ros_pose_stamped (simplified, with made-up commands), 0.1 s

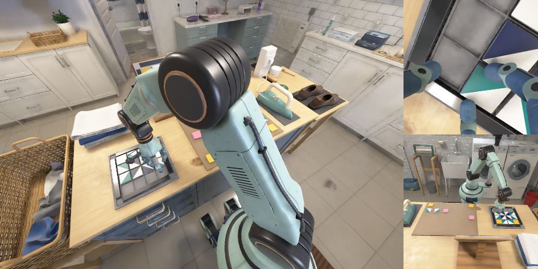R 369 221 36, -26 0 -97, 97 -1 -26, 48, tips 0 -41 147, 25 10 150, -25 10 149. Base. Camera 41 174 601, 53 -29 -79, -48 -88 0
pose: {position: {x: 0.3689, y: 0.2211, z: 0.0365}, orientation: {x: -0.706, y: -0.696, z: 0.092, w: 0.091}}
gripper: {position: 0.0476}
thumb: {thumb_x: 0.0000, thumb_y: -0.0414, thumb_z: 0.1467}
index: {index_x: 0.0254, index_y: 0.0101, index_z: 0.1496}
middle: {middle_x: -0.0245, middle_y: 0.0105, middle_z: 0.1491}
base: {forward: 0.0000, left: 0.0000, turn_left: 0.000}

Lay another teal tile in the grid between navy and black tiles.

pose: {position: {x: 0.3689, y: 0.2211, z: 0.0374}, orientation: {x: -0.706, y: -0.696, z: 0.092, w: 0.091}}
gripper: {position: 0.0597}
thumb: {thumb_x: 0.0000, thumb_y: -0.0490, thumb_z: 0.1467}
index: {index_x: 0.0339, index_y: 0.0156, index_z: 0.1486}
middle: {middle_x: -0.0331, middle_y: 0.0155, middle_z: 0.1481}
